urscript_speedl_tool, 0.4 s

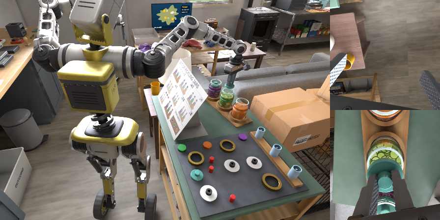R 383 565 974, 0 100 0, -78 0 -62, 21. L -302 374 1177, 0 100 0, -99 0 11, 110. Base. Camera 1530, 0 62 78, 100 -1 0

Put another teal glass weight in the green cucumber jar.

speedl(in_tool([0.001, 0.001, 0.082, 0.00, 0.00, 0.00]), a=5) # right
rq_move(255) # right
speedl(in_tool([0.000, 0.000, 0.000, 0.00, 0.00, 0.00]), a=5) # left
rq_move(0) # left
set_base([0.000, 0.000, 0.000])
